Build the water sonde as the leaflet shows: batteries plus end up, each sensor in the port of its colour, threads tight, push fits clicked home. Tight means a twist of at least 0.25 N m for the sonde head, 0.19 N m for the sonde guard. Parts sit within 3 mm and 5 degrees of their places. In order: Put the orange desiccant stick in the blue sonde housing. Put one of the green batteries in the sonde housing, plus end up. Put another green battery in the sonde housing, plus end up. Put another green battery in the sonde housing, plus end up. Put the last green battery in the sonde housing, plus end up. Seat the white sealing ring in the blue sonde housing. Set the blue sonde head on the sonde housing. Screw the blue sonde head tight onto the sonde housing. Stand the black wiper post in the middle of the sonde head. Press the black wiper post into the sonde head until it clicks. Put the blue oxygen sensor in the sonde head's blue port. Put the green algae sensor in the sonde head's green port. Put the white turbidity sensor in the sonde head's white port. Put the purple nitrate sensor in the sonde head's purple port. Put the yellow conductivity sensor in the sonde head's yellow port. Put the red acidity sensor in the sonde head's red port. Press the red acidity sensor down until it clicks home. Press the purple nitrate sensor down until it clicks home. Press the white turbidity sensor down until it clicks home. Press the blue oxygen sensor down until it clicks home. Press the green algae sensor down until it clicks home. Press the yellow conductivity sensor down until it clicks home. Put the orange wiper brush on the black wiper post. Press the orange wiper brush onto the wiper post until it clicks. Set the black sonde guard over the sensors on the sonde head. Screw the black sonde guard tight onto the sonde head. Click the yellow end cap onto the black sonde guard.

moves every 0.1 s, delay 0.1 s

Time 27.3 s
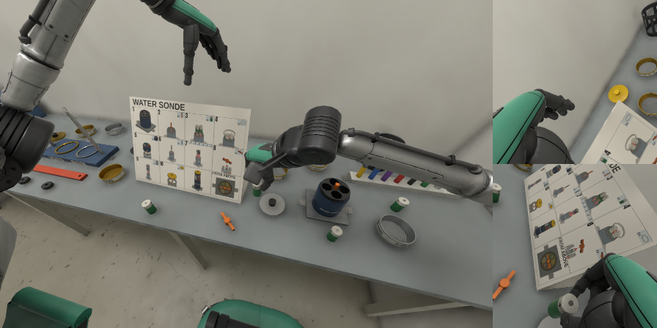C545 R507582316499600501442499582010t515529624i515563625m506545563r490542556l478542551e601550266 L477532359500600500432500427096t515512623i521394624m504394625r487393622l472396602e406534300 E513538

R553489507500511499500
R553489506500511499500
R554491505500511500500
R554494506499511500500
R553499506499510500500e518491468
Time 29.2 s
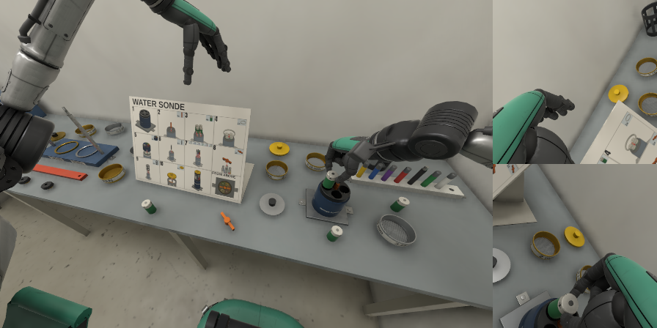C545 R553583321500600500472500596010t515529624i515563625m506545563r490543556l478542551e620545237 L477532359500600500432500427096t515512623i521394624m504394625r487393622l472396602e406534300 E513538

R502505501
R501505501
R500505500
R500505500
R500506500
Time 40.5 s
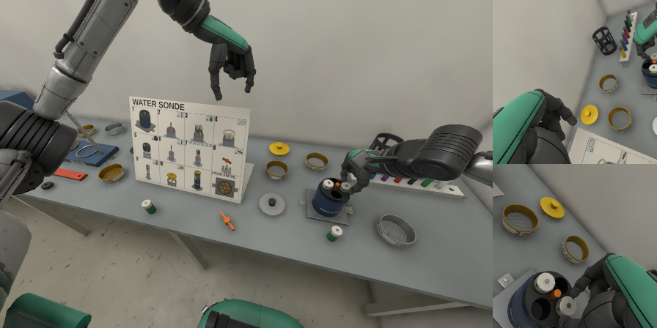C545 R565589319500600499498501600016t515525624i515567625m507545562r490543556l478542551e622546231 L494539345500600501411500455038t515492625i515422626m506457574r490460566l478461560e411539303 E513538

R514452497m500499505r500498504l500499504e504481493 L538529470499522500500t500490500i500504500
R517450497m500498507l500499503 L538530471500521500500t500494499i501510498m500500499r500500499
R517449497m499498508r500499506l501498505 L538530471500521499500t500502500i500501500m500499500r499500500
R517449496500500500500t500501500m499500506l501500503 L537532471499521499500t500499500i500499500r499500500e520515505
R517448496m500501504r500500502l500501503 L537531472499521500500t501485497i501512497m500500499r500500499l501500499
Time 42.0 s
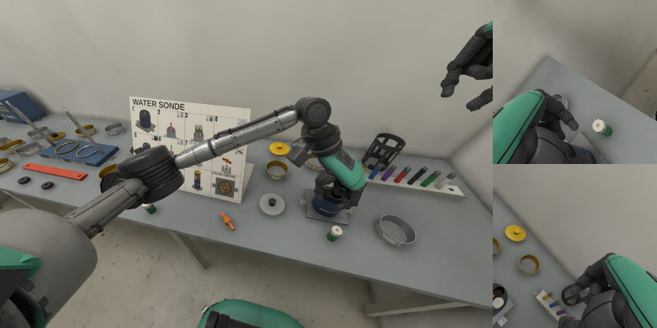C545 R583529314501600500497500600017t515524624i515570626m506543574r490540566l478539560e623529231 L549589302500600500418500558021t515479624i515428626m506457574r491460566l479461560e450562305 E513538

L520531484500511500500
L512524490500507499500
L505514496500504499500
R499500500
L500499500
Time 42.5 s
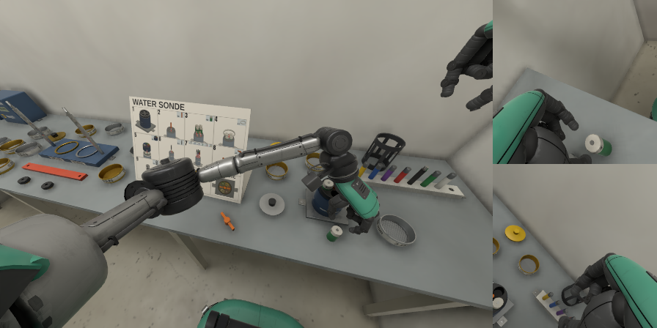C545 R583529314501600500497500600017t515524624i515570626m506543574r490540566l478539560e623529231 L557602296500600500428500570021t515479624i515428626m506457574r491460566l479461560e461567301 E513538

hold
hold
L497508498
L495517497e493505499
L495522497
L498519499t500497500i500504500
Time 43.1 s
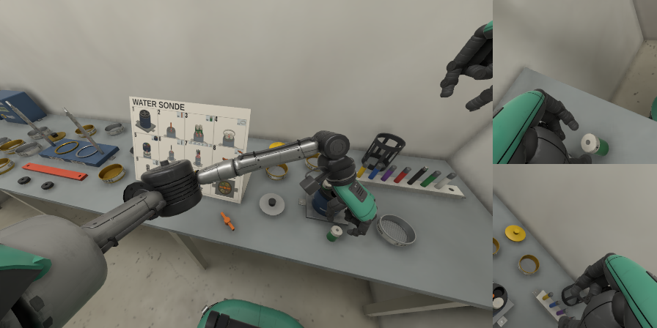C545 R583530314501600500497500600017t515524624i515570626m506543574r490540566l478539560e623529231 L556605295500600500428500570021t515479624i515428626m506457574r491460566l479461560e460568301 E513538

L500512499500499500500t500495500i500506500
Li500506500
Lt500496500i500506500
Lt500496500i500507500
L499500500500501500500t500496500i500502499
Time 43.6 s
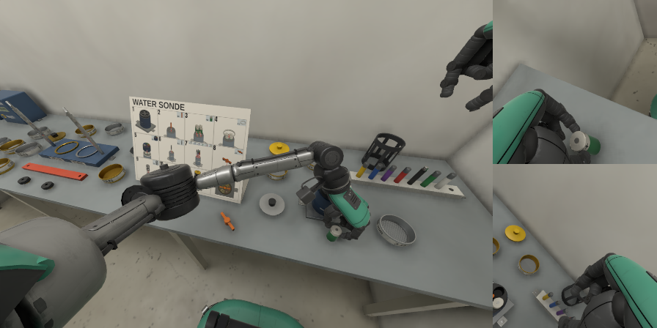C545 R583530314501600500497500600017t515524624i515570626m506543574r490540566l478539560e623529231 L556610295500600500427500569013t515474624i515434626m506457574r491460566l479461560e459570300 E513538

Lt500497499i501506498
Lt501490497i502512496m500500497r499499498l500500498
L500499500t502484495i503518494r500500497
Lt502483495m500500497r500500497l500500497
Lm500500497r500500497
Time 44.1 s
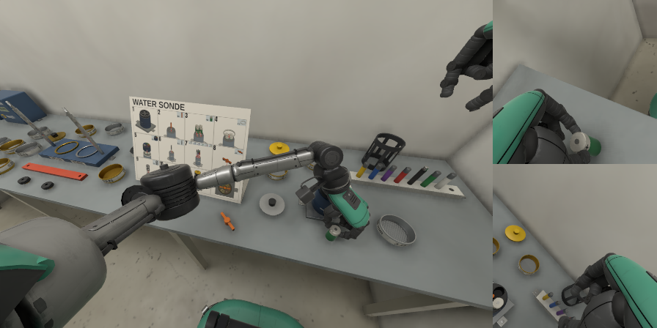C545 R583530314501600500497500600017t515524624i515570626m506543574r490540566l478539560e623529231 L556610295500600500428500569011t515473624i515437625m506457572r490460564l479461558e459570300 E513538

Lm500500497r500500497l501499498
L500498500m500500497r500500497l501499498
Lm500500497r500500497l500499498
hold
Lm500500497r500499497l500500498
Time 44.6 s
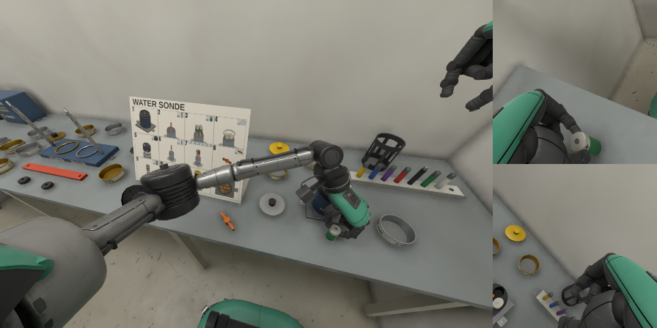C545 R583530314501600500497500600017t515524624i515570626m506543574r490540566l478539560e623529231 L556610295500600500428500569011t515472624i516437625m506456568r490460560l479460554e459569300 E513538

hold
R497492500501501500500 L500493500m500500497l500499498
R492478501504502500500 L500480500
R486463503506503500500 L501466501500498500500m500499498r499499499l500499499
R482452503508503499500 L500455504500496500500
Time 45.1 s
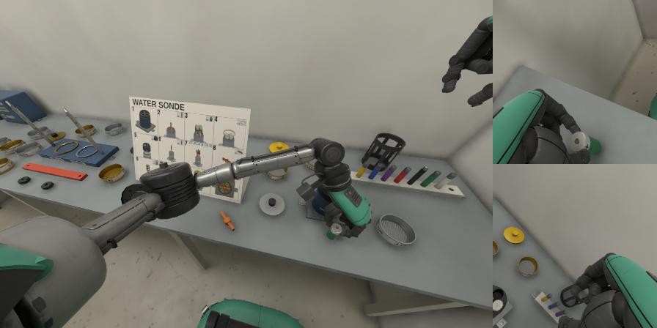C545 R582526315501600502499498600017t515524624i515570626m506543574r490540566l478539560e622528233 L556606295500600500428500569011t515472624i516437625m506456564r491459557l478459552e459568301 E513538

R480447503509503499500 L500450508500493500500
R480445503509504499500 L500449513500490500500r500498499l500500499
R480445504509504499500e483470521 L501453520500485500500
R480445504509504499500 L501459528500479500500
R480445503509503499500 L502471533500475500500e493481508
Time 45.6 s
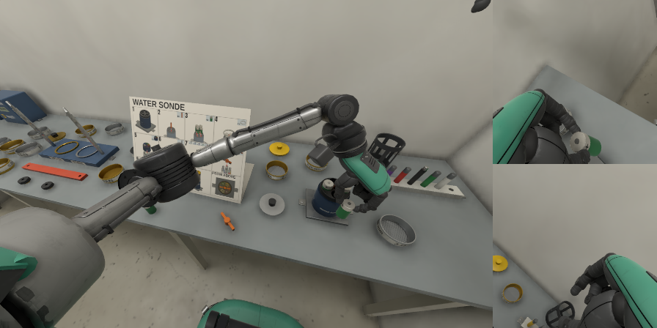C545 R573500317503599516505484599017t515524624i515570626m506543574r490540566l478539560e616517245 L556583300500600500419500558011t515472624i516437625m506455562r490457556l478458551e459559305 E513538

R479446503509503499500 L502487535500473500500
R479446504510504499500 L501504529501478500500
R479446504510504499500 L500516516501488500500
R480446503510504499500 L499519505501496500500
R480445503510504499500e470466503 L500511500
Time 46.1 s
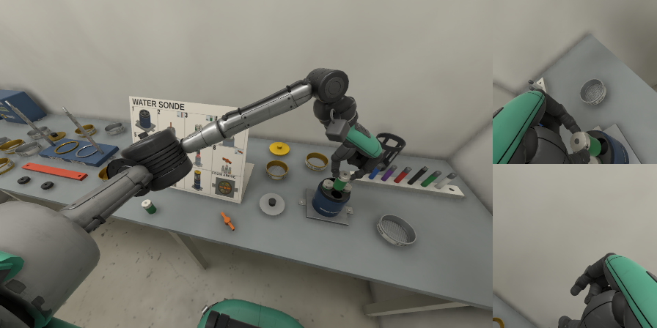C545 R562472319506595531510468594017t515524624i515570626m506543574r490540566l478539560e603501253 L557578314500600500403500524011t515472624i516437625m506455562r490456555l478458551e456555307 E513538

R479445503510504499500e468465500 L500503499500500500500
R479446504510504499500e465467499
R479447504510504499500e463469497
R479449504511504499500
R480454504510504499500
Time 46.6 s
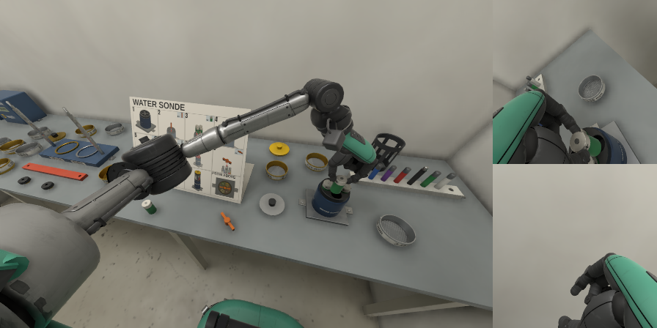C545 R552445322510589545516453587017t515524624i515570626m506543574r490540566l478539560e586483254 L557582315500600500403500524011t515472624i516437625m506455562r490456555l478458551e456556307 E513538

R483466503509503499500
R488480503507502499500
R495491502
hold
hold
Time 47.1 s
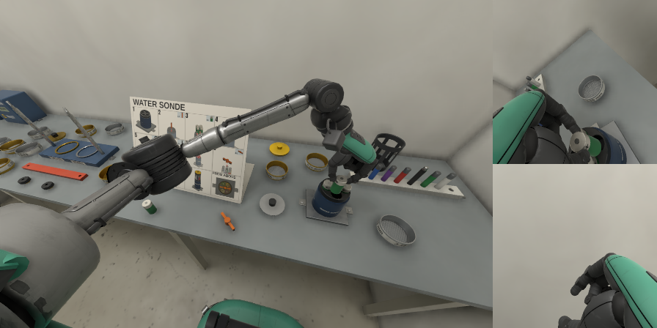C545 R544430323513582556519443580017t515524624i515570626m506543574r490540566l478539560e573476252 L557581315500600500403500524011t515472624i516437625m506455562r490456555l478458551e456556307 E513538

hold
L500500499
L501502498501500499500
L502504497
L503504497
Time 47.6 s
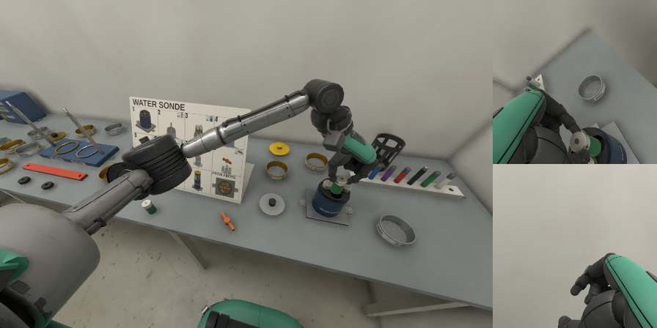C545 R545430324513582556519442580017t515524624i515570626m506543574r490540566l478539560e573476252 L557582314500600500403500524011t515472624i516437625m506455562r490456555l478458551e456557307 E513538

L503504497501500499500
L502504498
L501504500
L501505500
L501506500
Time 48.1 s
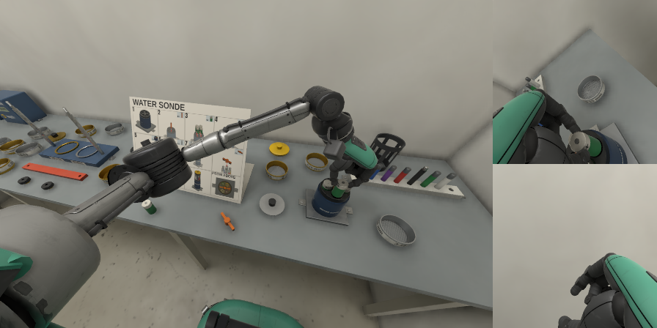C545 R545430324513582556519442580017t515524624i515570626m506543574r490540566l478539560e573476252 L558584314501600501403501524011t515472624i516437625m506455562r490456555l478458551e455558306 E513538

L500506500
L500505500
L500505500
L500506500
L500506500
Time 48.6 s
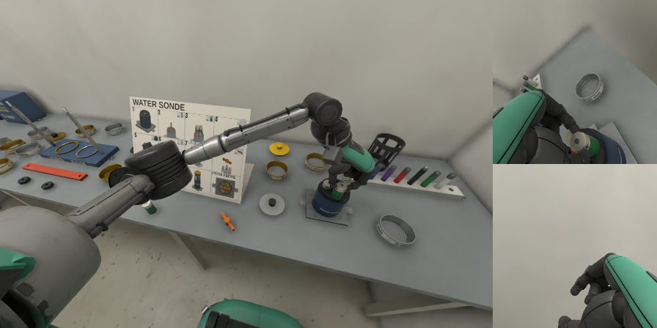C545 R545430324513582556519442580017t515524624i515570626m506543574r490540566l478539560e573476252 L559588314501600501403501524011t515472624i516437625m506455562r490456555l478458551e455560306 E513538

L499506500
L499505500
L500505499
L500506499
L500506500
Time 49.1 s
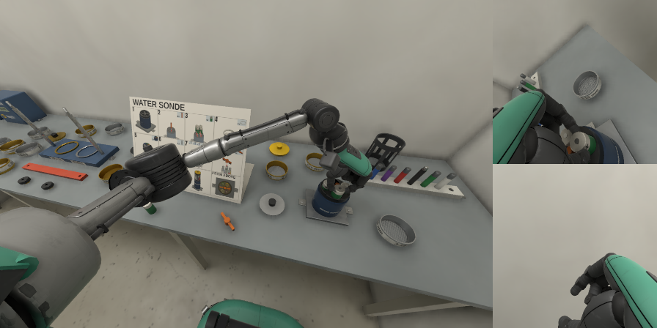C545 R545430324513582556519442580017t515524624i515570626m506543574r490540566l478539560e573476252 L559591314501600501403501524011t515472624i516437625m506455562r490456555l478458551e455561305 E513538

L500505500
L500503500
hold
hold
hold
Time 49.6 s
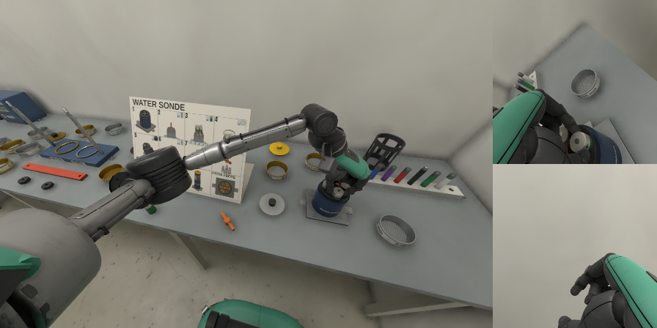C545 R545430324513582556519442580017t515524624i515570626m506543574r490540566l478539560e573476252 L559593314501600501403501524011t515472624i516437625m506455562r490456555l478458551e455562305 E513538

L500499500500499501500t501491498i501508498
Lt501500500i500501500
Lt500501500i500499500
L499497499t500502500i500499500
L498486500t500502500i500498500
L493474500499500501500t500502500i500498500
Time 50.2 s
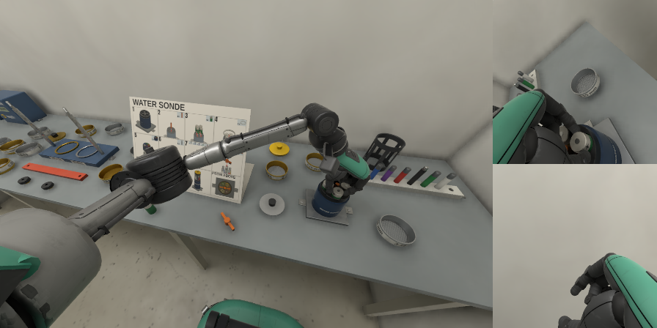C545 R545430324513582556519442580017t515524624i515570626m506543574r490540566l478539560e573476252 L559592314500600501403500523014t515474624i515435626m506455562r490456555l478458551e455562305 E513538

L476473501498497501500i500497500m500500501
L458481501499493501500i500497500m500501505r500501502l500501501e460496505
L446490502500491500500t500503500i500495500m500502507r500502506l501502505e446500501
L443495502500491500500m500501507r500502504l501502504
L442498502499491500500m500500506r500502506l501501506
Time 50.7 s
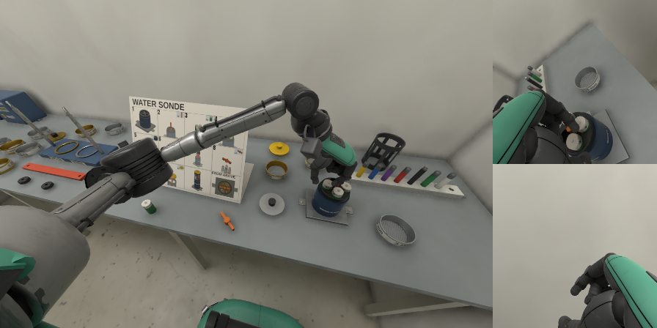C545 R545430324513582556519442580017t515524624i515570626m506543574r490540566l478539560e573476252 L544582314500600501401500515018t515477624i515430626m506457567r490458558l478459552e442559307 E513538

L443500501499491501500m500499504r500501505
L443501501499491501500m500500502r500501505l500500504
L443502501500491501500m500500502r500500502
L442504502500491500500r500500501
L442504501500491500500
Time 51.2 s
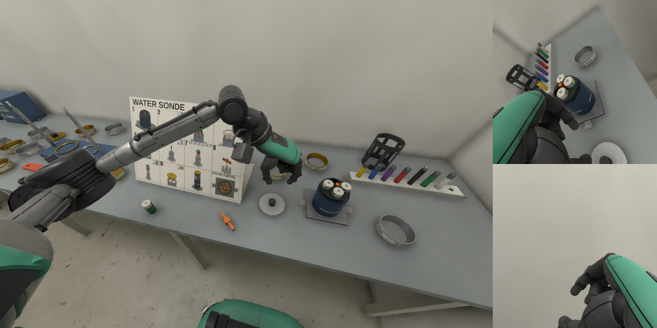C545 R545430324513582556519442580017t515524624i515570626m506543574r490540566l478539560e573476252 L516582315500600501400500499021t515479624i515428626m506457573r490460566l478461559e414560299 E513538

L443504501499491501500
L444504501499491501500
L444505502499491501500
L443506502500491501500
L443506502500491500500
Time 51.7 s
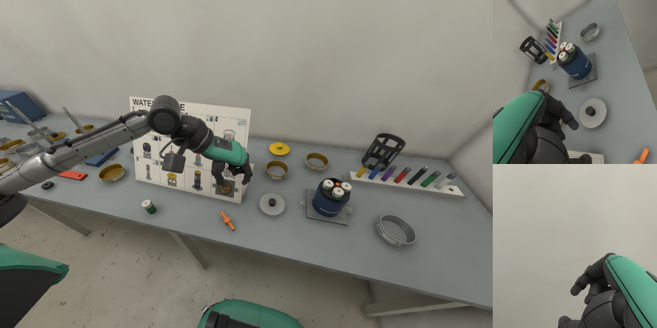C545 R545430324513582556519442580017t515524624i515570626m506543574r490540566l478539560e573476252 L487585316500600500401500483021t515479624i515428626m507457574r490460566l478461559e388552280 E513538

L444506501500491500500
L444507502500491501500
L444508502500491501500e487453455
L443509502500491500500
L444509502500491500500
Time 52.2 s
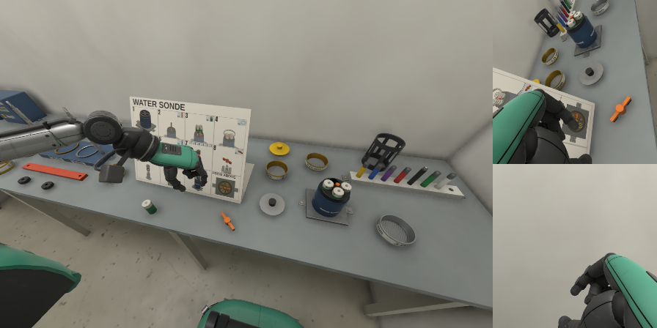C545 R545430324513582556519442580017t515524624i515570626m506543574r490540566l478539560e573476252 L459588318499600500405500468021t515479624i515428626m507457574r490460566l478461559e374529256 E513538

L444510501499491500500
L445511502499491500500
L446514502500492501500
L450516501500493501500
L461518501500494501500
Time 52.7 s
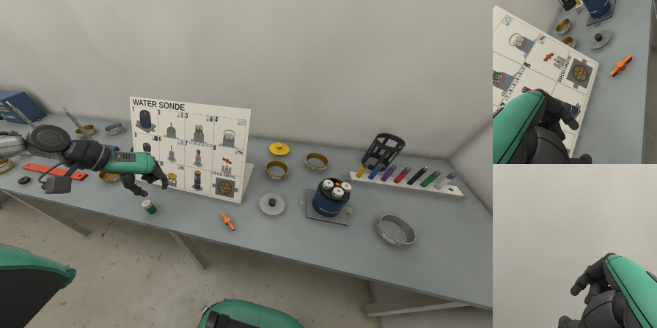C545 R545430324513582556519442580017t515524624i515570626m506543574r490540566l478539560e573476252 L431594319500600500412500453022t515479624i515428626m507457574r490460566l478461559e374516240 E513538

L473517501500495500500
L486512500
hold
hold
hold
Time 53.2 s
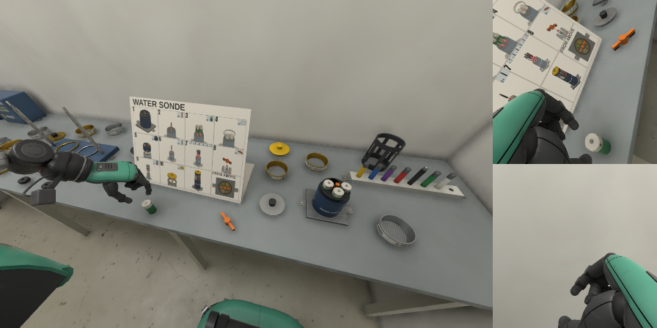C545 R545430324513582556519442580017t515524624i515570626m506543574r490540566l478539560e573476252 L418601319500600500415500447022t515479624i515428626m507457574r490460566l478461559e374516237 E513538

hold
hold
L501500500
hold
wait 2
L502510499
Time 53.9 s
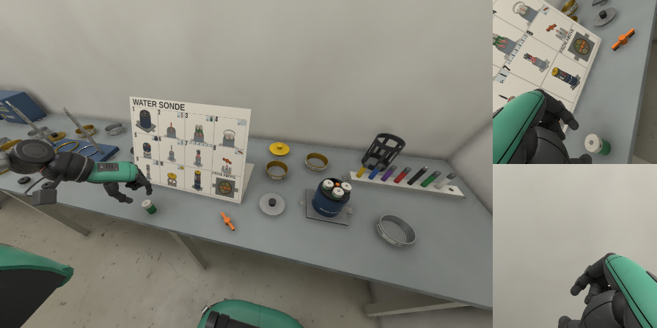C545 R545430324513582556519442580017t515524624i515570626m506543574r490540566l478539560e573476252 L418601319500600500415500448022t515479624i515428626m507457574r490460566l478461559e373516237 E513538

L503519498
L502524498
R500500500 L501521499t500498500i500504499
L500513500t500496500i500506499
L500504500500499500500t500496500i500505500
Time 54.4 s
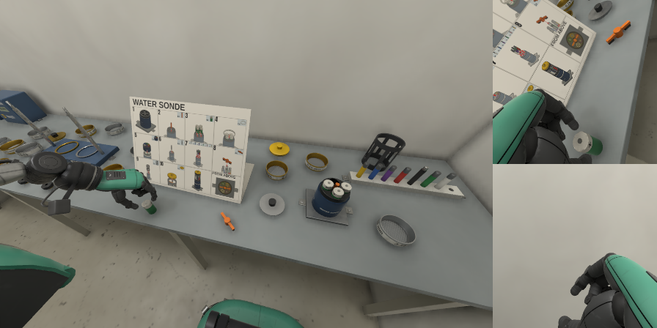C545 R545430324513582556519442580017t515524624i515570626m506543574r490540566l478539560e573476252 L419609319500600500415500448021t515478624i515429625m507457574r490460566l478461559e373518240 E513538

Lt500496500i500503500
L500500499500500501500t500497500i500504500
L500500500t500497500i500504500
L500500500500501500500t500497500i500501500
Lt500498500i500502500
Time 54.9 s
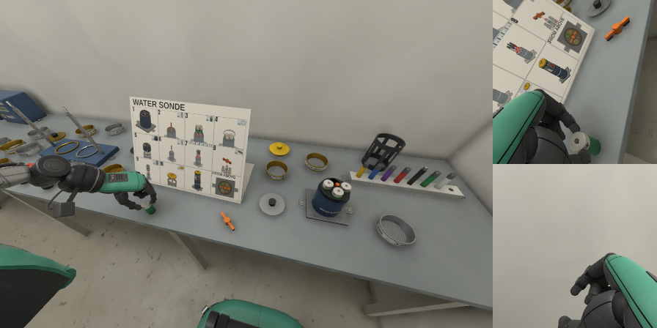C545 R545430323513582556519442580017t515524624i515570626m506543574r490540566l478539560e573476252 L419610319499600500415499447013t516473624i515434625m507457574r490460566l478461559e373519241 E513538

Lt500492498i501508498m500500498r500500498l501500498
L501498500t501486496i502515495m500500497r500500497
L509488501500501500500t501484495i502516494m500500497r500500497l501500497
L519478501500503500500t501483495i502517495m500500497r500500497
L534474502500505500500i502516495m500500497r500500497l500500498
